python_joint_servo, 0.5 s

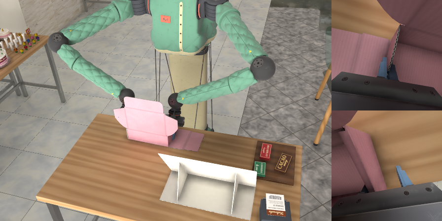R joints 79 42 -117 115 65 -63 83, 592 -144 24, 0 1 -100, -3 -100 -1, 52. L joints 77 39 -121 119 31 -65 103, 626 117 18, 44 -1 -90, -1 -100 1, 2. Torso joints 798. Base. Camera 2028 634 1346, -74 -29 -61, -32 95 -6
right.servo_j([1.382, 0.725, -2.042, 2.015, 1.143, -1.105, 1.456])
right.gripper.move(0.052)
left.servo_j([1.352, 0.677, -2.104, 2.077, 0.533, -1.140, 1.792])
left.gripper.move(0.002)
torso.move(0.798)
base.move(0.000, 0.000, 0.000)

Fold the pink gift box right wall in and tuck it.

right.servo_j([1.391, 0.692, -2.047, 2.010, 1.151, -1.116, 1.481])
right.gripper.move(0.011)
left.servo_j([1.344, 0.673, -2.107, 2.071, 0.518, -1.148, 1.800])
left.gripper.move(0.000)
torso.move(0.796)
base.move(0.000, 0.000, 0.001)
